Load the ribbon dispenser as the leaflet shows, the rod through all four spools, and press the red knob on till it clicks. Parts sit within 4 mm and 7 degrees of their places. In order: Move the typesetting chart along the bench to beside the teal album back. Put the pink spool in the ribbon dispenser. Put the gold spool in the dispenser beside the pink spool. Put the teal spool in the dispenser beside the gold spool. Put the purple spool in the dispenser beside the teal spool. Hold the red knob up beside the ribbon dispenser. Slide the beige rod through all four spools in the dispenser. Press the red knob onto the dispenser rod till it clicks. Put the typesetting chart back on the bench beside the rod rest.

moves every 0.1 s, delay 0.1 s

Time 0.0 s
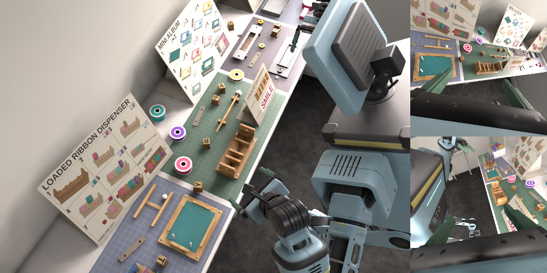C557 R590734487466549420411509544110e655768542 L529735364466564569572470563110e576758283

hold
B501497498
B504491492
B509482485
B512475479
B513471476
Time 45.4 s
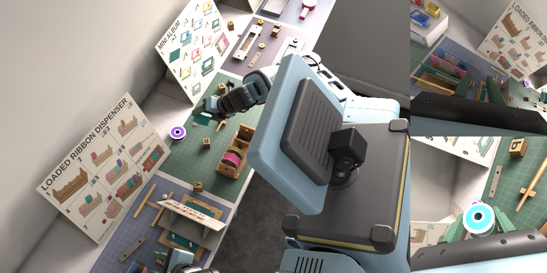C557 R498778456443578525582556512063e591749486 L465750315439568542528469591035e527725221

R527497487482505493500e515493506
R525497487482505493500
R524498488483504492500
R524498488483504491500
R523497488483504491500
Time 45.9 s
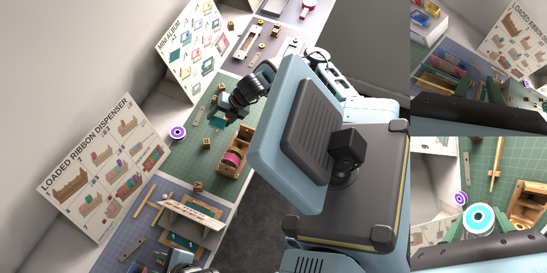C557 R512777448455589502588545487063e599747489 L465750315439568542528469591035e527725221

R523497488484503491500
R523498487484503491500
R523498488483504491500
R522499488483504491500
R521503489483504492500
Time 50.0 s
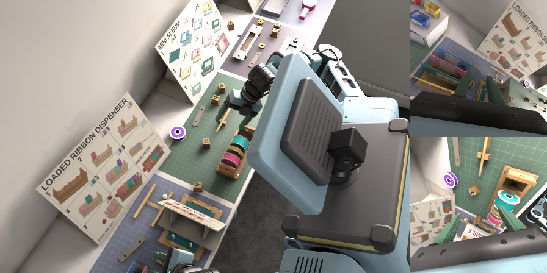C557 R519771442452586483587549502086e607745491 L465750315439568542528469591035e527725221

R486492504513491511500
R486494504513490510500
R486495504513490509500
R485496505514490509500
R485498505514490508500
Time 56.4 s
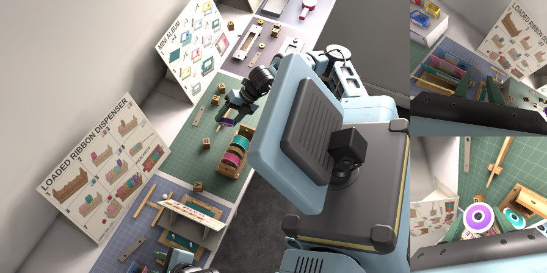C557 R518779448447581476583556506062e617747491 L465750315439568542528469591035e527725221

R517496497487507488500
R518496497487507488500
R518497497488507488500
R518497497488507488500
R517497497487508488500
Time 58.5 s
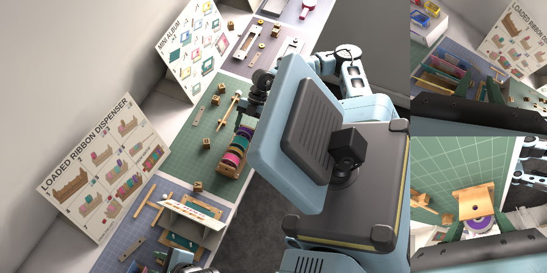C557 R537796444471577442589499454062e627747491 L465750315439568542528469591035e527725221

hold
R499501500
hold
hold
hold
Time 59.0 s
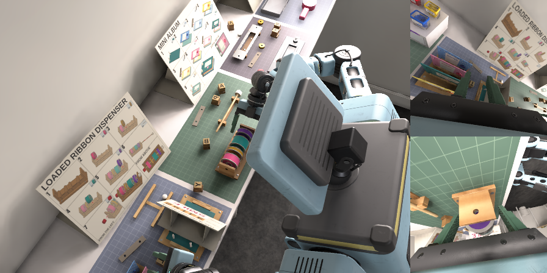C557 R536797444471577442589499454086e627747490 L465750315439568542528469591035e527725221

R501484500
R501468500
R501462501
R501463500
R500463500500500500500
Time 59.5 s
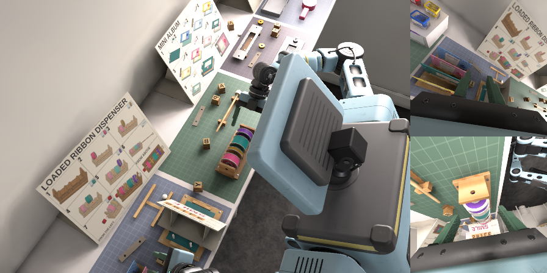C557 R537782444471577442589499454086e628743491 L465750315439568542528469591035e527725221

R500465500
R500478500
hold
hold
hold
hold
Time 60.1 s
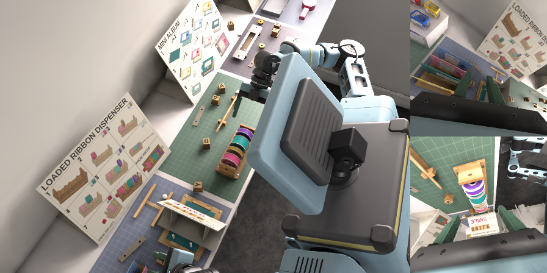C557 R537772444471576442589499454086e627741491 L465750315439568542528469591035e527725221

hold
R500500500 B500498500
B500496499
B500493498
B500491498
B500488497
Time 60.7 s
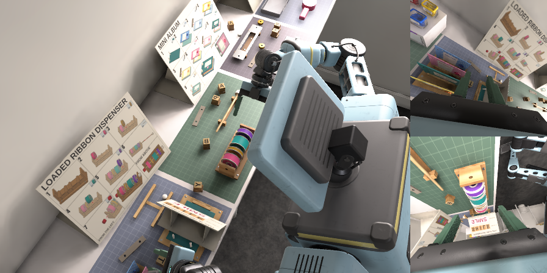C557 R538772446471576443589499454086e628741493 L466750318440568542528469591035e527725223

B499485496
B499483496
B499481496
B500478495
B500476494
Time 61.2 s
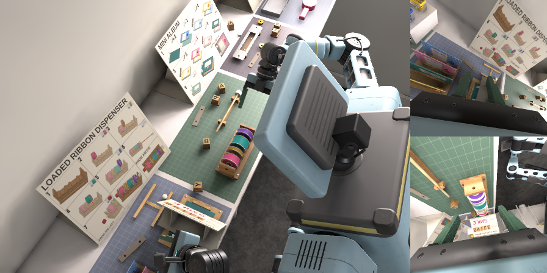C557 R543772455470576443588499453086e633741500 L469750328440568543530469590035e529725231

B499474493
B499472493
B499470493
B499468493
B499466492
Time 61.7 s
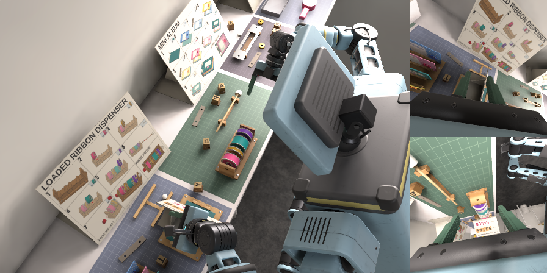C557 R553772473468576444587499450086e646741516 L476750347441568545532469589035e533725250

B499465491
B499464491
B499462491
B498461491
B498461491
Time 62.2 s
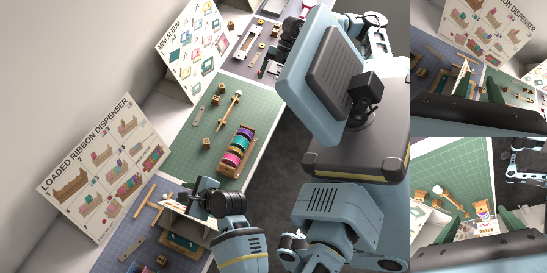C557 R566772493466576445585499447086e660741533 L485750370443568547535469588035e539725271

B499461491
B499461491
B499460490
B499460490
B499460490
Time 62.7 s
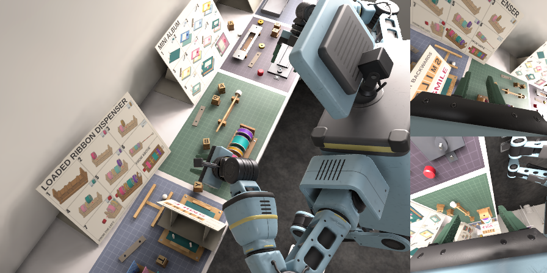C557 R579772512465576446583499445086e672741547 L494750392445568549538469587035e544725289

B498461491
B498461491
B499462491
B499463491
B499464491
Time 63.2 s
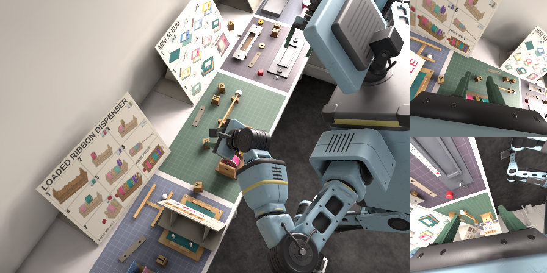C557 R594772532463576447581499442086e689741564 L505750415446568550541469586035e551725311

B499465492
B499467492
B499469492
B499470493
B499472494
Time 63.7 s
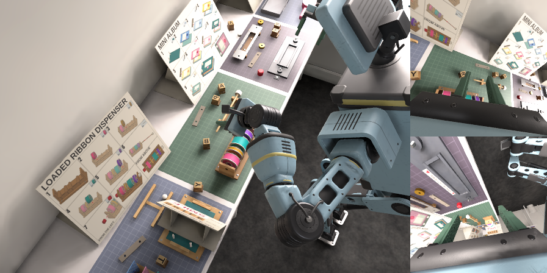C557 R607772549461576448579499439086e703741578 L514750435448568552544469584035e558725330

B499474494
B499477494
B499479495
B500481495
B500483496
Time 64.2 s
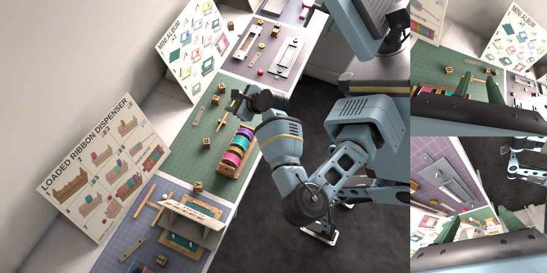C557 R617772561460576449578499438086e714741588 L522750449449568553545469583035e563725343

B500486497
B499489497
B499491498
B500494499
B500497499
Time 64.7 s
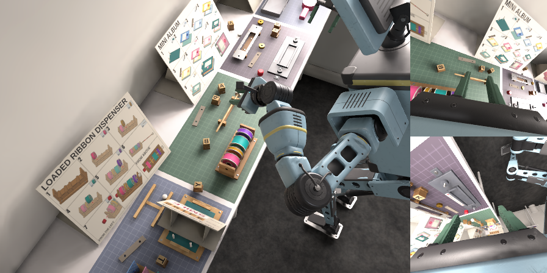C557 R622772567460576450577499437086e720741594 L526750456449568554546469583035e566725350

hold
hold
hold
hold
R495499503505497505460
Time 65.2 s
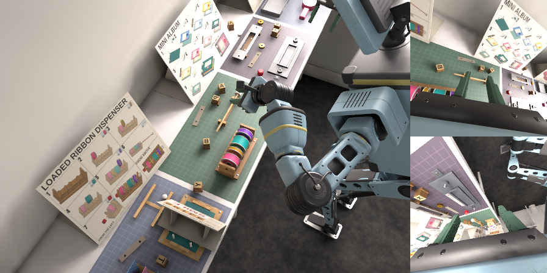C557 R623772567459576450577499437086e721741594 L526750456450568554547469583035e566725351

R489497505511493510460
R487496506513492512460
R487495507513492512470
R487495507513492512500
R487495506513492512500
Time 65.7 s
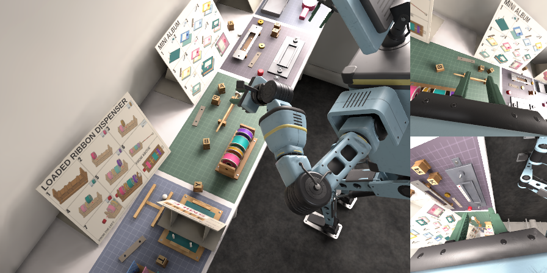C557 R616770571450577461583528451042e719742595 L526750456450568554547469583035e566725351

R487496506513492512500
R487496506513492512500
R487495506512492512500
R487495506512492512500
R488495506512492512500
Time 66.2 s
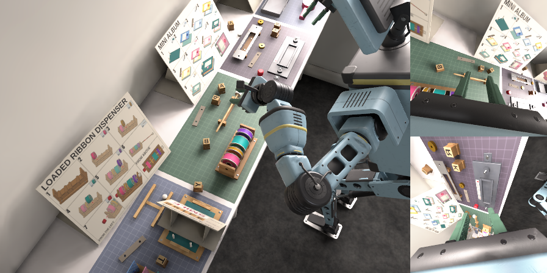C557 R610768574440574469580553472042e718743595 L526750456450568554547469583035e566725351

R488495506512492512500
R487495506512491512500
R487496505512491512500
R488497505512491512500
R489496504511490512500
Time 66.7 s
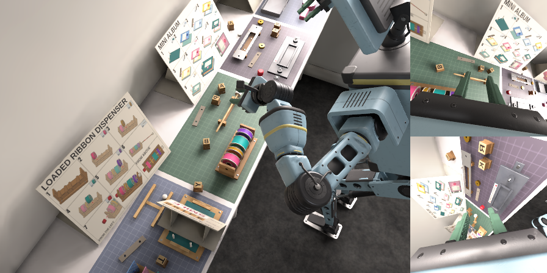C557 R603766577429566475568573499042e717745595 L526750456450568554547469583035e566725351

R488496504511489512500
R489497504511489511500
R489497504511489511500e497501501
R489497504510489511500e496502501
R489497504510488511500e494507500
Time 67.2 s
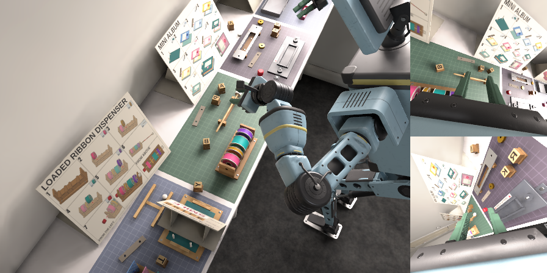C557 R597764579422556472549583528042e716747595 L526750456450568554547469583035e566725351

R490498503510488511500
R490499503510488511500
R491499503510487510500
R491499503510487510500
R491499502510487510500
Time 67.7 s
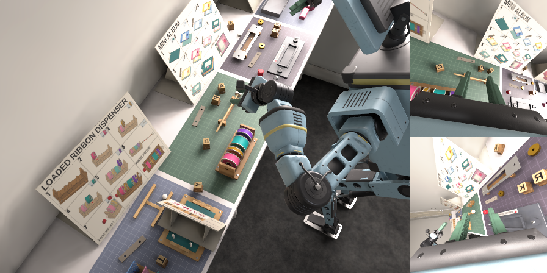C557 R592763581420546462523582553042e711751595 L526750456450568554547469583035e566724351

R491499502510486510500
R491500503509486510500 L501501502500501500507
R492501503509486509500 L507507515500507503500
R492501502510486509500 L514514529500514505500
R492500502510486509500 L518518536501517506500
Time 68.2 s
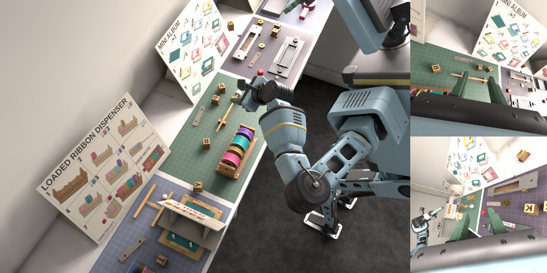C557 R587763582424540449492572568042e703758595 L528752461452566557553470579042e566724352

R492501502509486509500 L519518537501518506500
R492502502509486509500 L519518536501518506500
R492502502510486509500 L518517536501518506500
R493501503510486508500 L518517536501518506500
R493502503509486508500 L519517536500517506500e481496529
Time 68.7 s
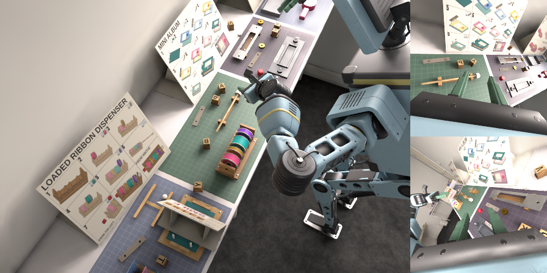C557 R583764583433539437462556574042e691762593 L538762480466561572579477557042e558717363

R493502502509486508500 L519518536500517506500e481499531
R492502502510486508500 L519518535501518506500e483499533
R493502502510485509500 L519518535501518506500
R493503502509485509500 L519518535501518506500
R493505502509486509500 L519518535501518506500
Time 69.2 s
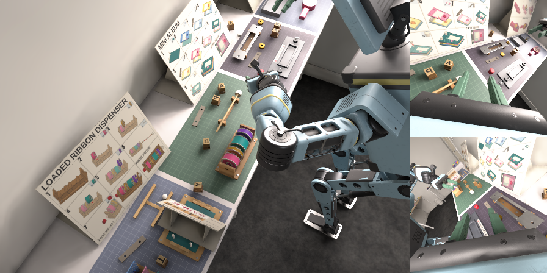C557 R579765584446541427435535567042e677761592 L548772500484558580595486528042e548715380

R493506500510486509500 L519519534501517506500
R493511497510487509500 L518521534501517506500
R492515495509487510500 L517525535500517506500e490515539
R492522491509487511500e489500495 L513533533500515505500e492525537
R493526488508489511500e490509493 L509538527501512504500
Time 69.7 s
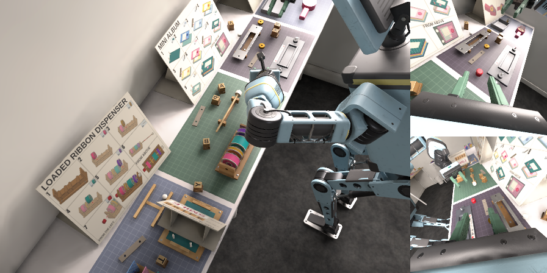C557 R575770583458545422415510552042e665759589 L559784519505556582600497496042e541720402

R496519491505493507500 L504526516501507502500
R499507496 L501509506
hold
hold
hold
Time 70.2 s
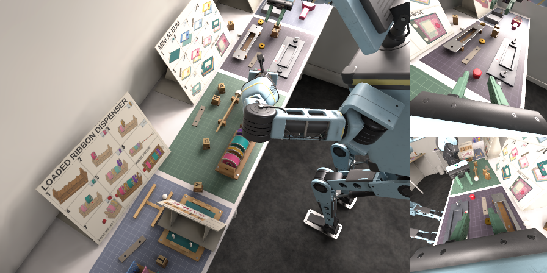C557 R574777580461547421410500544042e662761587 L561793524511556582599500487042e540728411

R499500500
L500502502
L502512513500500501500
L503521524499500501500
L504522525
L502517518500500500460e502530511
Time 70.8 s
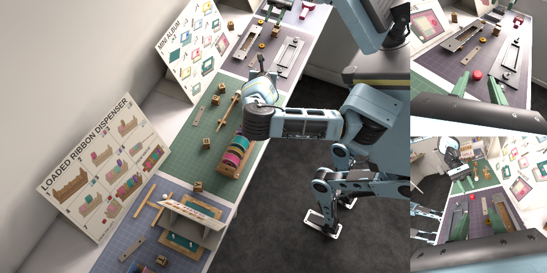C557 R574777580461547421410500544042e662761587 L561799531510557582599500487042e540734419

R500500499500500501500 L501510509500500500460e502528500
R500500499 L500505502500500500461e501514498
hold
hold
hold
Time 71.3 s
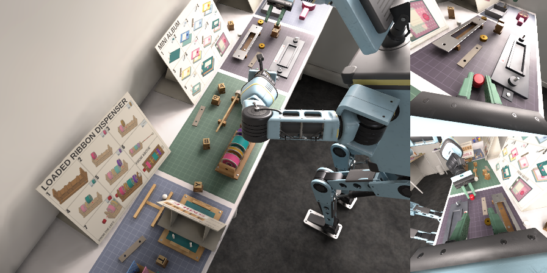C557 R574777580461547421410500544042e662762587 L562802535510556582599500487024e541742420

hold
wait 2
L499477496500497497500
L498455492499493493500
L497448486498491491500
L496454482498490490500
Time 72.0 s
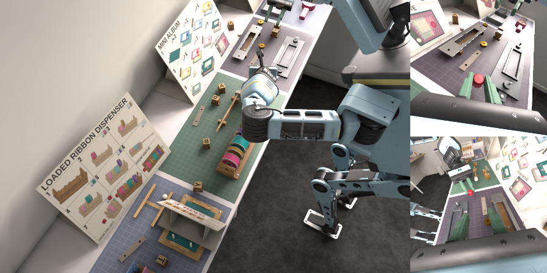C557 R574777580461547421410500544042e662762587 L561793533509556582600495492024e540736417

L492465474498489488500
L488478468498488487500
L486486464498487487500
L487489463498487487500
L487489463498487486500
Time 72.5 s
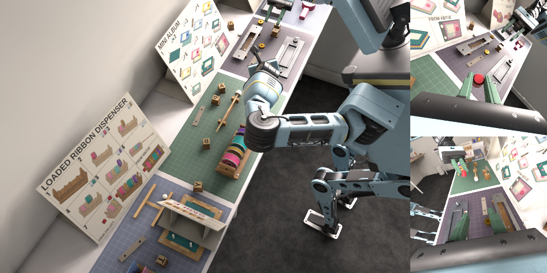C557 R574777580461547421410500544042e662762587 L556776518504558581595474514024e541726399

L487490463498487486500
L487490463498488487500
L486490463498488487500
L486490463498487487500
L487491463498487486500
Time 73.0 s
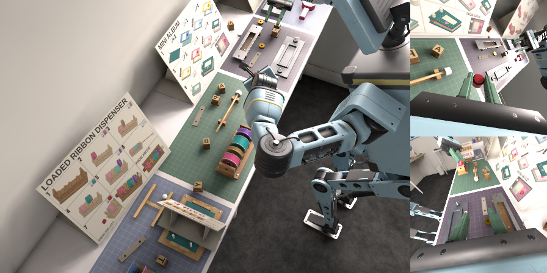C557 R574777580460547421410500544042e662762587 L549770498499561579580452537024e548724378

L487492463497488486500
L486493463497488487500
L486494463498487487500
L487496463498487487500
L487497462498487487500
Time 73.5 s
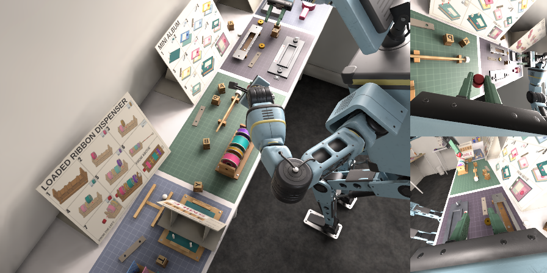C557 R574777580460547421410500544042e662762587 L541766477496565576554437556024e559726360

L486498462497487486500
L486498462497488486500
L486499462498488487500
L487501462498487487500
L487502462497487487500
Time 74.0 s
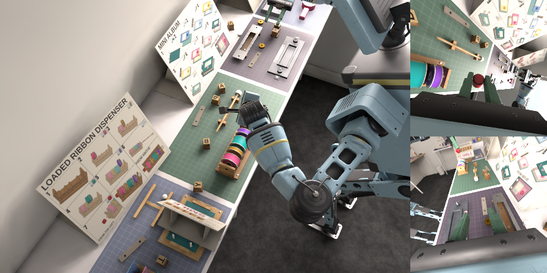C557 R574777580460547421410500545042e662762587 L533765457495569572522430568024e570732347

L486504462497487487500
R499501497 L487505462498487487500e515505489
R491504481 L487505462498487486500
R483507464 L487507462497487486500
R479509456 L486508462498488487500
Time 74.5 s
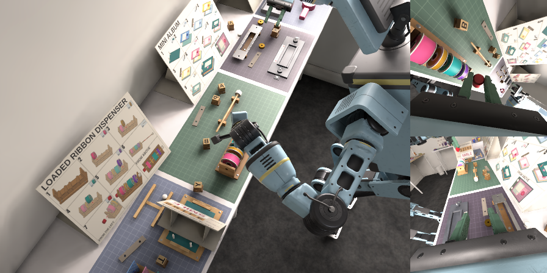C557 R572778577460547421410500545042e662763586 L526767436496573568487432572024e579737341

R479509456 L487508462498488487500
R479510456 L487508462497487487500
R479510456 L487509462497487487500
R479509456 L487509462498487487500
R479509456 L487509462498487487500
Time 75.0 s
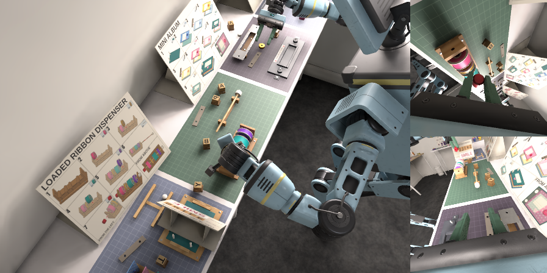C557 R560783553461547421410500544042e656769580 L519771415499576565454442567024e584739338

R479509456 L488510463497487487500
R479510456 L489513466497487487500
R479510456 L492522475497487486500
R479510456 L497531486498488487500
R479509456499500499500 L502541499498488488500
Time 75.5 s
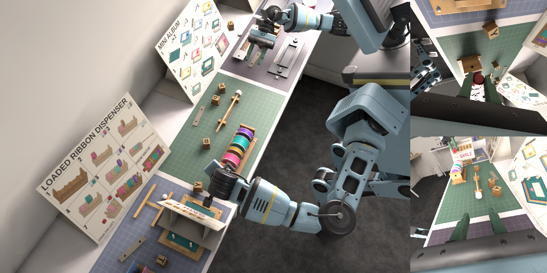C557 R549788529461547421410500544042e646773570 L512778397503579561426460555024e584739338

R481508459 L506545508498490490500e495496502
R488505474 L504530508498494494500
R495502491 L502511503
L501500501500499500500
hold
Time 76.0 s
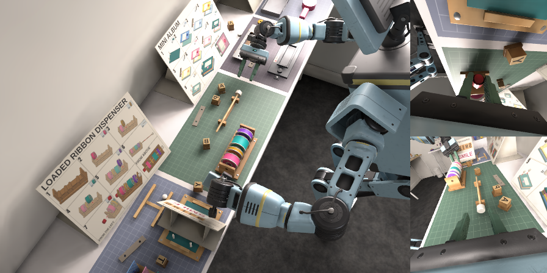C557 R541792513462547421410501544042e638774561 L514795398507580560414474544024e582738339

R500500500
L499500500
R499502498
R495509491 L500500500
R491518482500501501500
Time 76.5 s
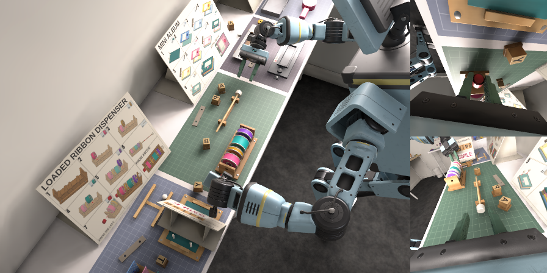C557 R540793512461547421410501544042e638774561 L514795399506580560414474544024e582738339

R489522478
R489520480
R491515485
R494512489501500500460
R497507494501500500460
